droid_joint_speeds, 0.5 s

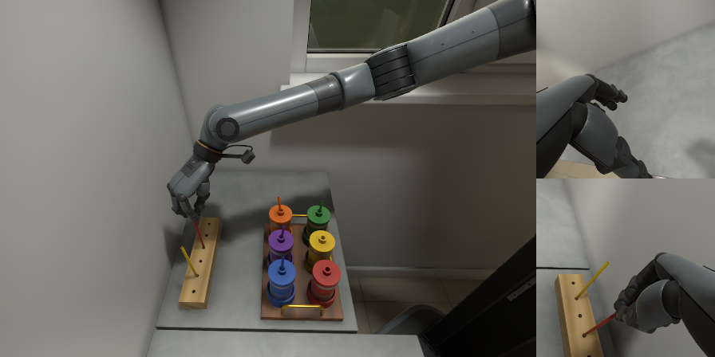R joints 19 50 -10 61 75 -46 -36, 608 -527 188, 8 2 -100, 96 26 8, 0, tips 17 43 123, 24 52 125, 6 53 124, -13 41 63. L joints -6 11 -40 130 -18 -89 36, 430 84 303, 0 0 -100, -100 0 0, 96, tips 17 13 122, 29 -106 123, 6 -107 125, -18 -107 121. Torso joints 886. Base. Camera 661 -81 686, -35 -64 -69, -87 49 -1

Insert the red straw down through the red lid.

[-0.47, 0.27, 0.13, 0.87, 0.10, -0.17, 0.16, 1.00, 0.000, 0.000, 0.000, 0.000, 0.000, 0.000, 0.000, 0.000, 0.000, 0.000, 0.000, 0.000, 0.00, 0.00, 0.00, 0.00, 0.00, 0.00, 0.00, 0.00, 0.000, 0.000, 0.000, 0.000, 0.000, 0.000, 0.000, 0.000, 0.000, 0.000, 0.000, 0.000, 0.000, 0.000, 0.000, 0.000]
